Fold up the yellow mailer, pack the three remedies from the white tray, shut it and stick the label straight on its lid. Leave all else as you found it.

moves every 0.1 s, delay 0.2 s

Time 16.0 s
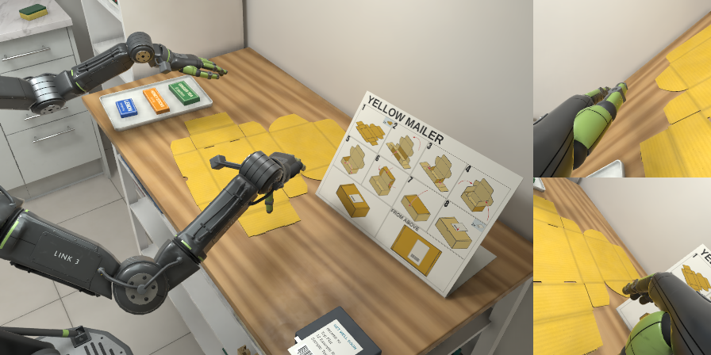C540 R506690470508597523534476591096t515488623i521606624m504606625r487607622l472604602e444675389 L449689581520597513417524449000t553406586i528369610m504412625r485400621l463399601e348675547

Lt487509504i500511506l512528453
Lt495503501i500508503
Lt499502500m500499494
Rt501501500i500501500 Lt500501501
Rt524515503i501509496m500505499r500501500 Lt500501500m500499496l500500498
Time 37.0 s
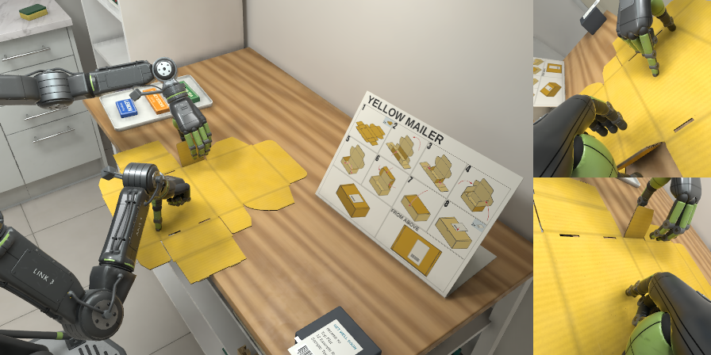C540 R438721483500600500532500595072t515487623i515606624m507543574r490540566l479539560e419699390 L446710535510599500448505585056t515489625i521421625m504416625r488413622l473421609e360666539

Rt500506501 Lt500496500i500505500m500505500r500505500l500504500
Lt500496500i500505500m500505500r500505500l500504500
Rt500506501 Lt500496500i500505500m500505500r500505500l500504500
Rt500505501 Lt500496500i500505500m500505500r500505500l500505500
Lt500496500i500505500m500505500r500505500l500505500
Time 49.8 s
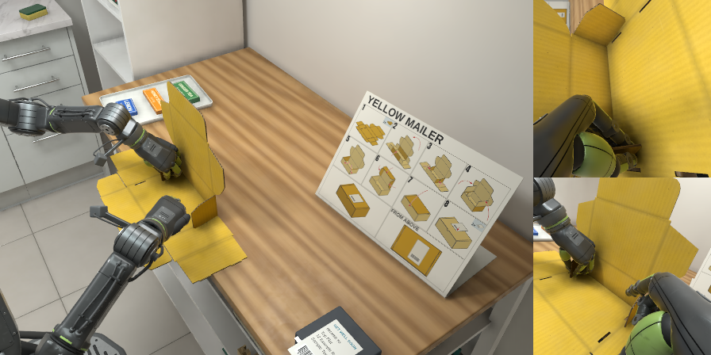C540 R441701454481585549550465580071t515488623i515606624m507543574r490540566l479539560e400696353 L432719517512590541413490549000t515467626i521454624m504448624r488453622l475452608e339688538

hold
hold
R503501503
R504502505
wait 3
R501508486500496495500
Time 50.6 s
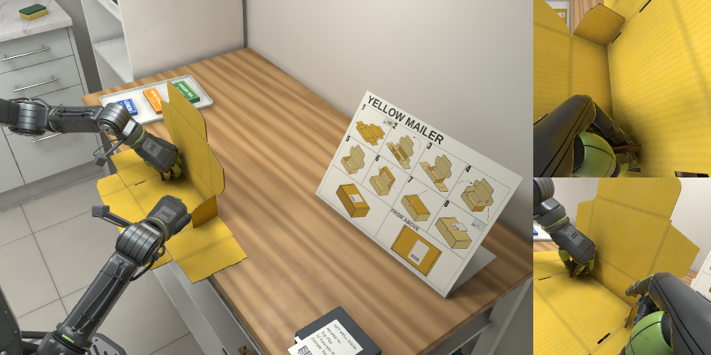C540 R442701454481585549550465580071t515488623i515606624m507543574r490540566l479539560e401697354 L432719517512590541413490549000t515467626i521454624m504448624r488453622l475452608e339688538

R500516470500492490500e480489473
R499519463501490488500e475488473
R500519464501489488500e476489477
R500519465500489488500e478491483
R500518466500489488500
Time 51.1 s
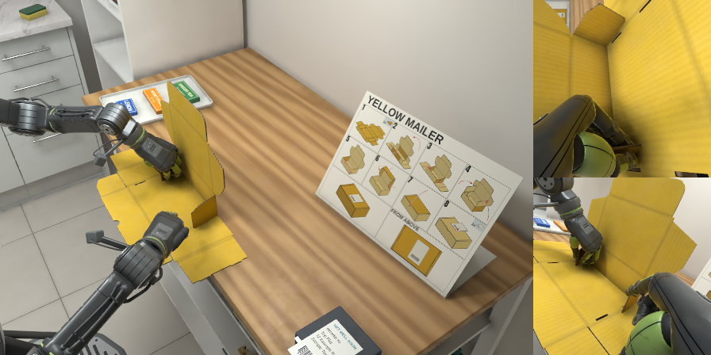C540 R441708441488587548535458584071t515488623i515606624m507543574r490540566l479539560e391692343 L432719517512590541413490549000t515467626i521454624m504448624r488453622l475452608e339688538

R500520470500489488500
R501523475500490489500
R501529484501492492500
R500534493501495494500
R500537500501497495500
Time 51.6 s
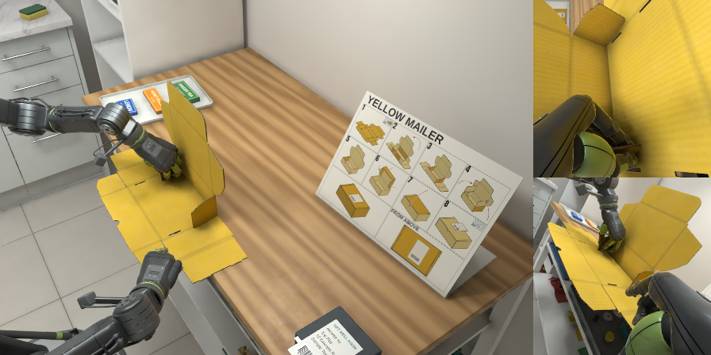C540 R441719424498588548509452587071t515488623i515606624m507543574r490540566l479539560e382691340 L432719517512590541413490549000t515467626i521454624m504448624r488453622l475452608e339687538

R499533505501498496500
R493516516
R487497524
R488480522
R491471516
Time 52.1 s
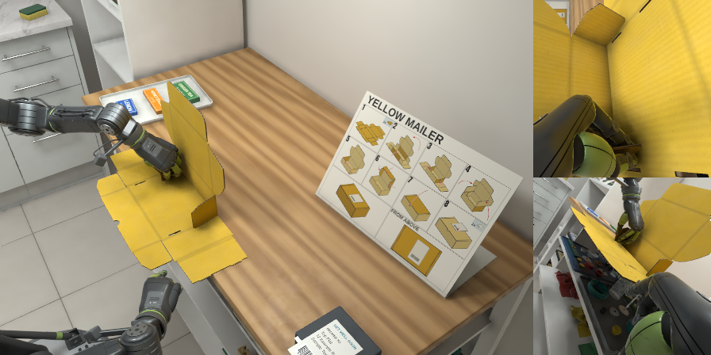C540 R439733427501586550501450586071t515488623i515606624m507543574r490540566l479539560e378696345 L432719517512590541413490549000t515467626i521454624m504448624r488453622l475452608e339688538

R492468516497500500500
R489470520495500500500
R486475526492500501500i501502499
R484482529489499501500
R483492531488500500500i501503499
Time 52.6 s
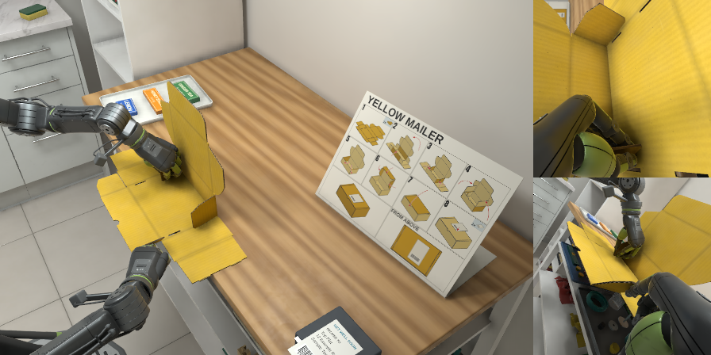C540 R433718436501589545502455589070t515488623i515604624m507543574r490540566l479539560e383693342 L432719517512590541413490549000t515467626i521454624m504448624r488453622l475452608e339687538

R483501530488500500500i501505498
R485508526489500501500i501506498
R490513520490500501500i501506498
R493515514492500500500
R496514510494500500500i500504498
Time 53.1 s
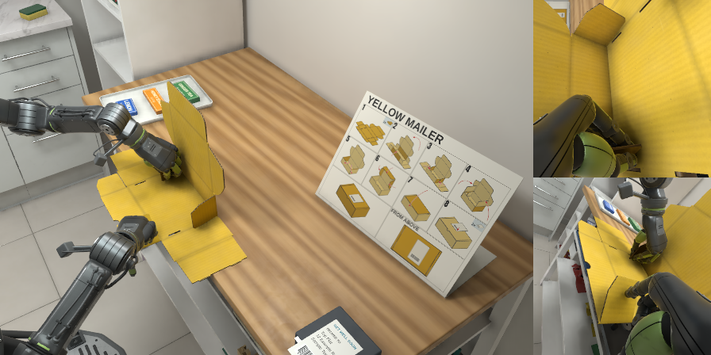C540 R424718449501597525502475597071t515488623i516604624m507543574r490540566l479539560e394698351 L432719517512590541413490549000t515467626i521454624m504448624r488453622l475452608e339688538

R499509506496500500500
Ri500501500
Ri500502499
R501502501
R502499500500500501500
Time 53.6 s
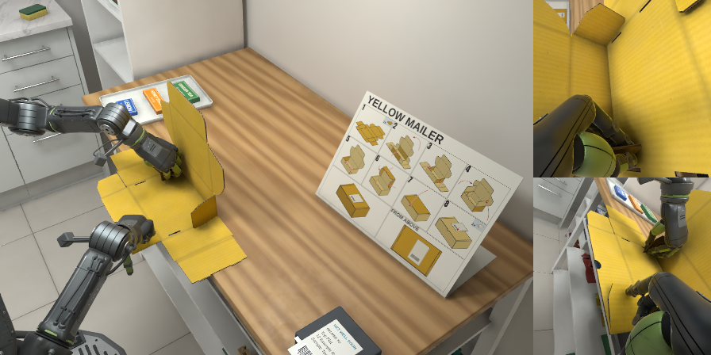C540 R422722452501598518502482598072t515488623i516607623m507543574r490540566l479539560e394700355 L432719517512590541413490549000t515467626i521454624m504448624r488453622l475452608e339687538

R506488494505500500500i500499500e495495489
R510479486511500500500i500498501e490488477
R512484476515499500500e483480466
R514496469517498500500i500498501e477477465
R515509467517497500500e471484474
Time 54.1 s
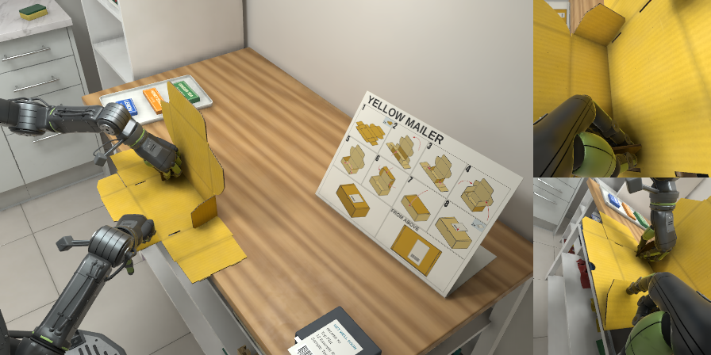C540 R424716448501596529502471596072t515488623i515608623m507543574r490540566l479539560e390695346 L432719517512590541413490549000t515467626i521454624m504448624r488453622l475452608e339688538

R514518470517497500500e469497490
R508531482516498501500
R501540495514498501500
R495541505512498500500
R492534511511498500500
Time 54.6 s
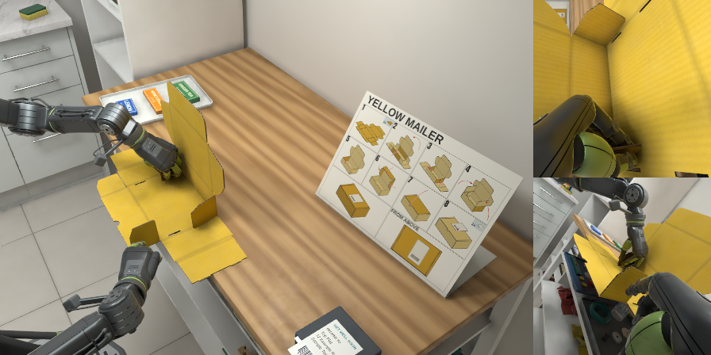C540 R429725435498582557498443582071t515488623i515606624m507543574r490540566l479539560e375696344 L432719517512590541413490549000t515467626i521454624m504448624r488453622l475452608e339688538

R488517517506499500500
R488500519500500500500
R492484514495501500500
R497473508491501500500
R500468508487503500500
